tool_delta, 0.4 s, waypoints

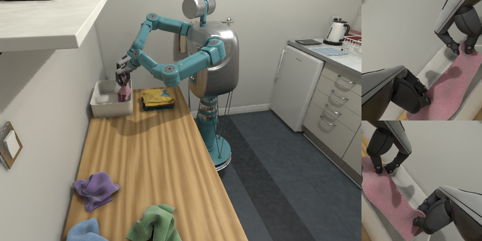R -394 605 1444, -11 99 -6, -90 -13 -42, 1, tips 15 32 124, 22 48 125, 4 48 126. L -364 603 1296, -13 99 -1, 99 13 1, 1, tips 15 -32 124, 22 -48 125, 4 -49 126. Base. Camera 772, 0 56 83, 100 0 0

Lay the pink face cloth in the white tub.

R499490560516500500499t506540480i496473484m501485491 L501510561484501500499t505460480i495526484m501516490 B500500500
